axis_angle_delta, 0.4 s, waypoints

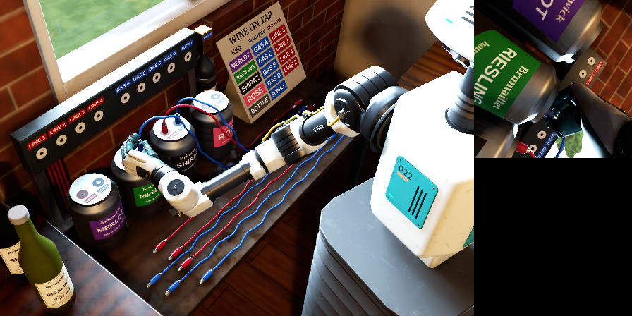R 298 -659 221, -44 -90 -3, 90 -44 3, 9, tips 15 34 124, 22 59 125, 4 56 125, -13 53 122, -27 54 109. Base. Camera 608 303 1187, -38 -58 -72, -85 53 1

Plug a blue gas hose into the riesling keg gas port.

position: -0.1 0.0 -0.6; rotation: -0.52 -0.86 -0.01 1.0; gripper: 0.0; thumb: 0.3 2.6 -1.1; index: -0.2 -1.6 -0.6; middle: 0.1 -0.8 -0.4; ring: 0.0 -0.2 -0.1; little: 0.0 0.0 0.0
base: 0.0 0.0 0.0
